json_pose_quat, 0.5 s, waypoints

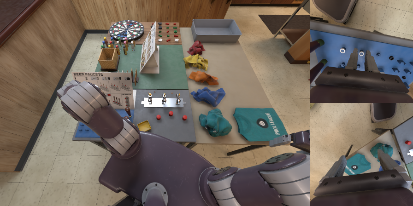R 322 -432 360, 0 0 -100, 0 100 0, 94. L 119 430 23, 0 1 -100, -41 91 1, 24. Base. Head 25 60. Camera 1 28 917, 45 21 -87, 42 -91 0
{"right": {"position": [0.322, -0.432, 0.360], "rotation": [0.001, 0.000, -1.000, 0.000], "gripper": 0.094}, "left": {"position": [0.119, 0.430, 0.023], "rotation": [0.003, -0.208, 0.978, 0.003], "gripper": 0.024}, "base": [0.000, 0.000, 0.000], "head": [0.435, 1.049]}

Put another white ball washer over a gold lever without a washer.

{"right": {"position": [0.323, -0.433, 0.360]}, "left": {"rotation": [0.001, -0.203, 0.979, 0.004], "gripper": 0.009}, "head": [0.429, 1.046]}
